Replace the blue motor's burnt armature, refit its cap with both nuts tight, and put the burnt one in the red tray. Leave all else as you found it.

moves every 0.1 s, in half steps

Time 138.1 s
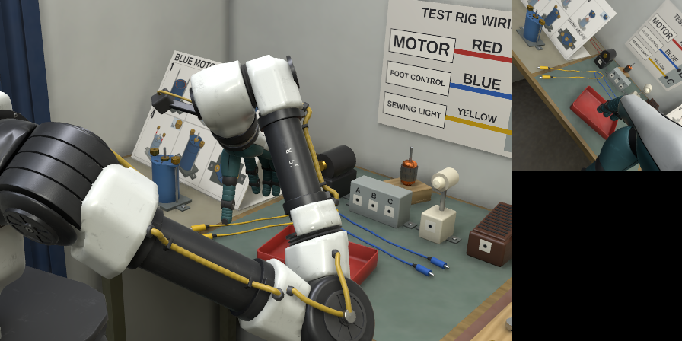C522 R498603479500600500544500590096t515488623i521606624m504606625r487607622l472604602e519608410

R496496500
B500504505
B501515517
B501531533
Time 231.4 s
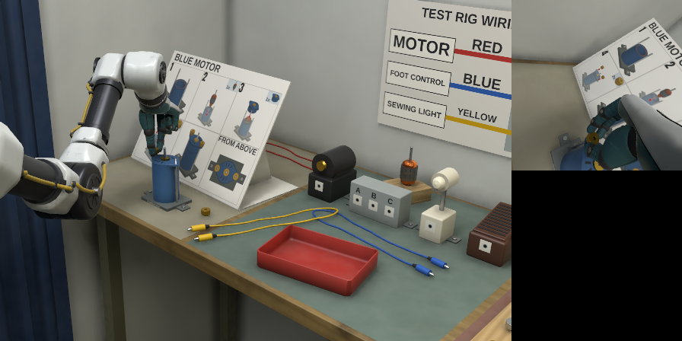C522 R449622592501600499499501600011t516533625i524559626m506559625r490542557l478541551e424608501

R501496497501386502500t499509497i499495498m500496498
R501496497501426502500t500502499i500499499m499499499l500499500
R499496498501482502500t500499500i500502500m499502500r500499501l500499501
R499496498498548501500t500497500i500503500m500504500
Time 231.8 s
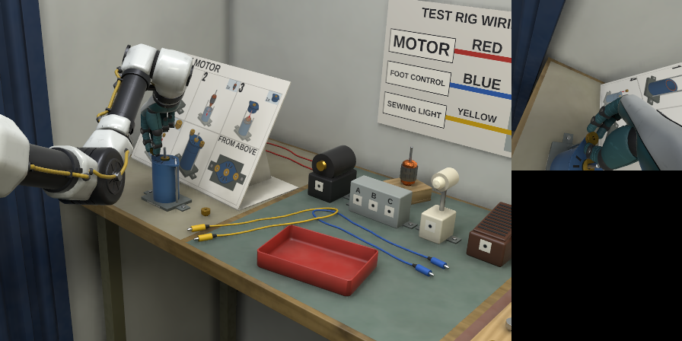C522 R449622592501600500462500592015t516531625i524561626m505560625r490542557l478541551e433602502

R496496498498598501500t499495500i500507500m500506500
R496498498500622500500i499506499m500504500r500499504l500500503
R495496499500628500500t499498499i499503499m500502500l501499503
R497496499500630500500t499501500
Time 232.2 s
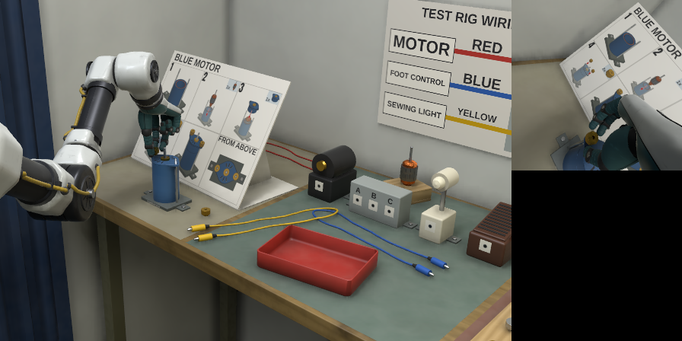C522 R449622592499600500537501593024t515527624i524567625m505565625r490540560l478540554e422609501

R497496499500628500500i500499500m501500500r500500505l501498503
R497498499499626498500t500501500l501499503
R496496498499618498500t500506500i500496500m501496500r500500505l500500504
R496494498500596496500i500496500l500500503
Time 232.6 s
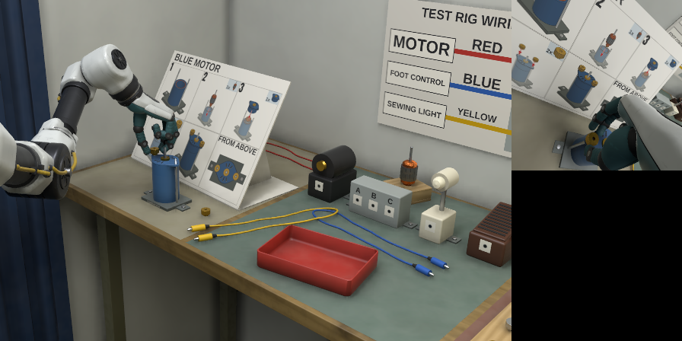C522 R449622592499600500592501540019t515530625i524564625m507563625r490540565l479539558e411601506

R496494498501572497500i500495500m500495500
R497496499499556498500t501500499i500496500m500495500
R499496498500552500500i500495500m500495500
R499496498500546500500i500495500m500501500
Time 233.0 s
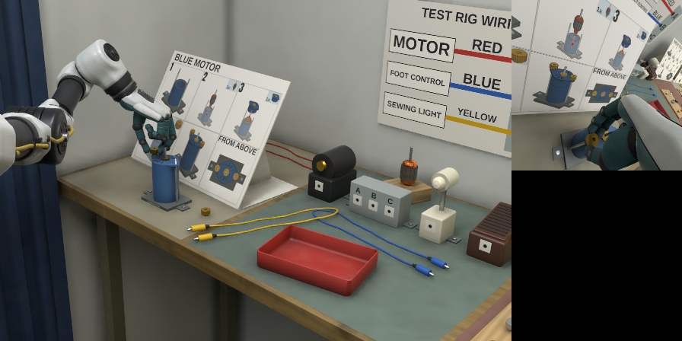C522 R449622592500600500600500502015t514529624i524559625m507559626r490540566l479539560e410588512

R498496497500530500500i500495500
R496496498500508500500t501504500i500500499m499497499r500500499
R496496498500480500500t501509498i499498498m499494498r500500497l500501498
R498496497500460500500l501500497
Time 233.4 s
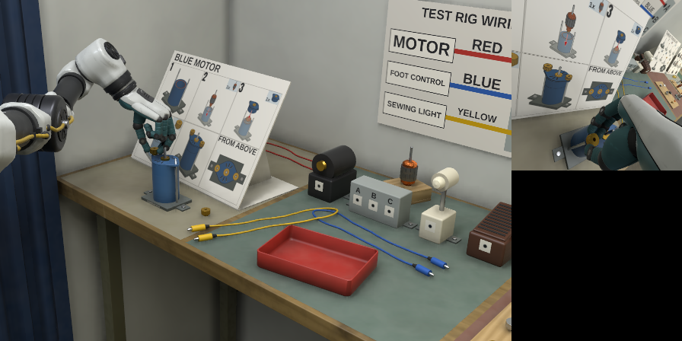C522 R449622592500600500600500498014t515530624i524558625m506560626r490540566l479539559e410583514

R497498495500450500500t501508498i499497499r500500497
R499496494500448500500t500508498i499496499m500495498r500500497l501501497
R498496497500442500500r500500497l501500497
R498496497500420500500t498508498i499495499r500500497
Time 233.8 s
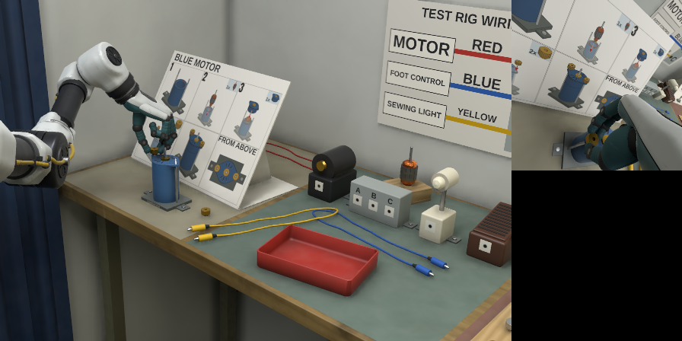C522 R449622592500600500593500537012t516531624i523559625m506559625r491540561l479540555e410597509

R498496497500396500500t498510497i499494498m500495498r500500497l500500498
R498496497500380500500l500500498
R498498497500374500500t498511497i499493498m500494498r499501497
R498498497500372500500l500501498
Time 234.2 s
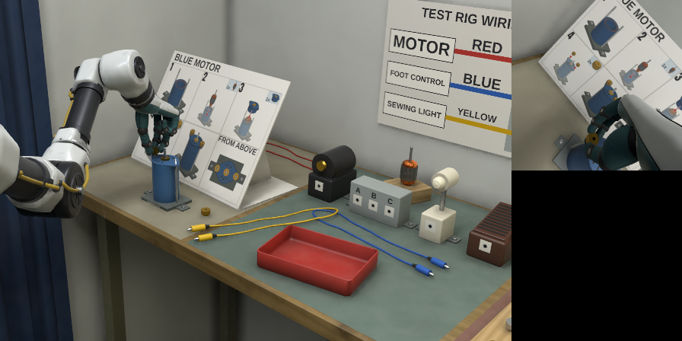C522 R449622592500600499551501586012t516532624i524559625m506559625r490540559l479539553e417608502

R500496496500370500500
R501496497500370500500m500493497r500501499
R501496497501382502500
R500496496501424502500t498511497r500502499l500501499
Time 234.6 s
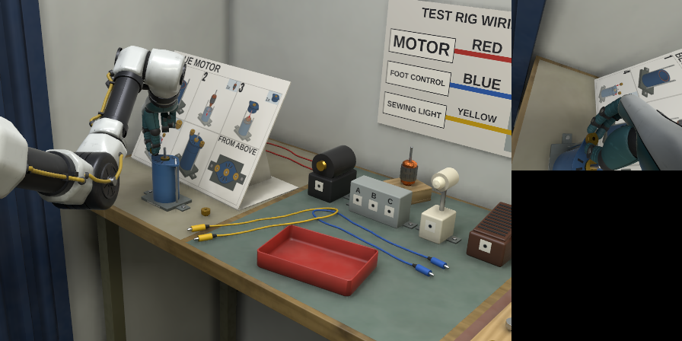C522 R449622592501600500464500593012t516532624i524559625m506559625r490541557l479541551e431604502

R500496496501466502500
hold
hold
Rt498510497
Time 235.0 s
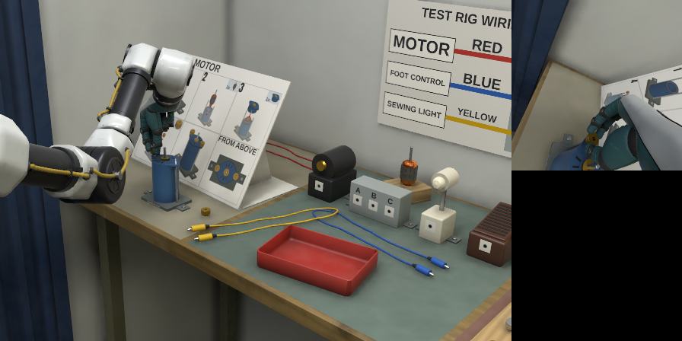C522 R449622592500600501457500590012t515532624i524559625m507559626r490543556l478542551e434602502

Rt499505499i499497499m500497499
R501498497498508501500t500499500i500501500m500501500
R501498497498546501500t500498500i500502500m500502500
R499498498498590501500t500496500i500504500m500504500
R496498498500620500500t500496500
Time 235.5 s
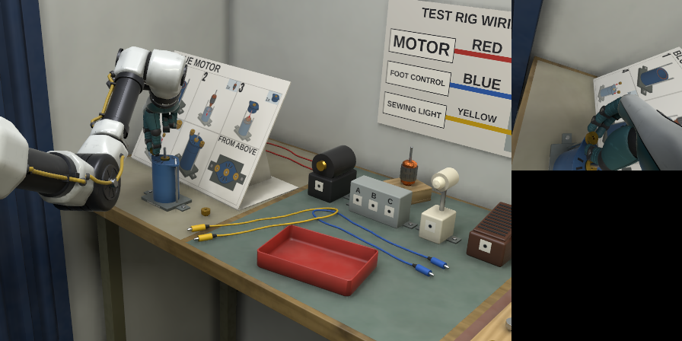C522 R449622592500600500482500598017t515530624i524562626m507562626r490543556l478542551e430606501

R496496498499628498500t500498500
R496496498499628498500i500503500m500503500r500499502l500499501
R497496499499628498500t500501500i500502500r500499504
R497496499499626498500r500499504l501498505
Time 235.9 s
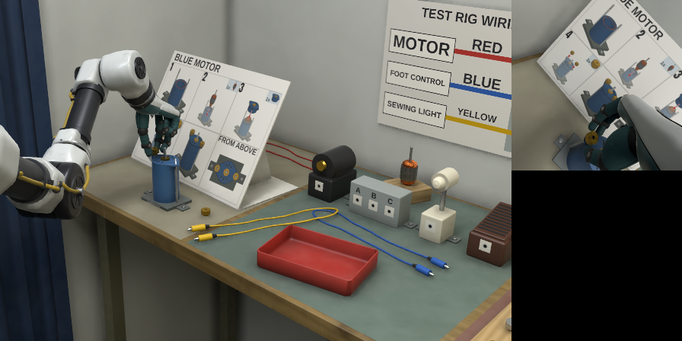C522 R449622592499600500561501580022t515528624i524565626m507565626r490542558l478541551e416608503

R497496499499620498500t500505500i500494500m500494499r500499508l501498508
R497494499501600497500t500505500r500499507
R497494499501574497500t500505500i500494500r500499505
R497494499499558498500t500499500i500493500m500495500
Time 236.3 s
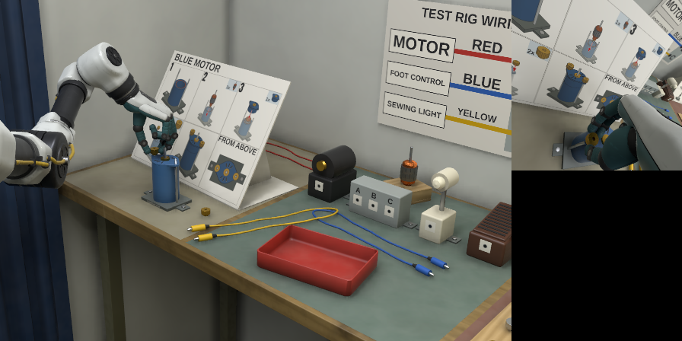C522 R449622592500600500595500530015t514530625i524560626m507560625r490540565l479539559e410596509

R497496499500552500500t501502499i500498499m499500500
R496496498500550500500t502508498i499497498m499498499r500500499
R497496495500534500500t502514497i499497498m499496498r500500497l500500498
R497494495500514500500t502511497m500496498l501500497
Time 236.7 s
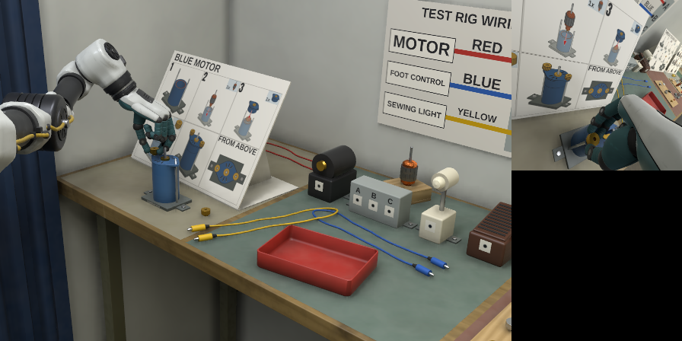C522 R449622592500600500600500497013t514531624i524559625m506560625r490540566l479539559e410581514

R500496496500486500500i499495499r500500497
R500496496500464500500m500495498r500500497l501501497
R500496496500452500500t501508498r500500497
R500494496500448500500t500509498m500496498r500500497l500500498
